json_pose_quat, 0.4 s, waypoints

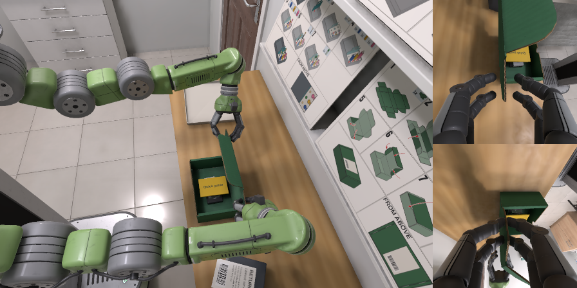R 652 -113 149, -13 57 -81, -99 -8 10, 0, tips 18 -5 146, 18 8 146, -18 6 146, -18 -6 146. L 654 154 150, -14 -57 -81, -99 9 10, 30, tips 18 23 146, 18 -23 146, -18 -23 146, -18 23 146. Base. Camera 489 -375 862, 14 57 -81, 98 -19 4
{"right": {"position": [0.652, -0.113, 0.149], "rotation": [0.170, -0.690, 0.655, 0.257], "gripper": 0.000, "thumb": [0.018, -0.005, 0.146], "index": [0.018, 0.008, 0.146], "middle": [-0.018, 0.006, 0.146], "ring": [-0.018, -0.006, 0.146]}, "left": {"position": [0.654, 0.154, 0.150], "rotation": [0.258, 0.652, -0.694, 0.167], "gripper": 0.030, "thumb": [0.018, 0.023, 0.146], "index": [0.018, -0.023, 0.146], "middle": [-0.018, -0.023, 0.146], "ring": [-0.018, 0.023, 0.146]}, "base": [0.000, 0.000, 0.000]}

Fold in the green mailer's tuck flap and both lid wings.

{"right": {"position": [0.652, -0.113, 0.150], "thumb": [0.018, 0.020, 0.130], "index": [0.018, -0.030, 0.119], "middle": [-0.018, -0.030, 0.119], "ring": [-0.018, 0.026, 0.125]}, "left": {"position": [0.655, 0.154, 0.150], "gripper": 0.019, "thumb": [0.018, 0.018, 0.146], "index": [0.018, -0.015, 0.146], "middle": [-0.018, -0.018, 0.146], "ring": [-0.018, 0.017, 0.146]}}
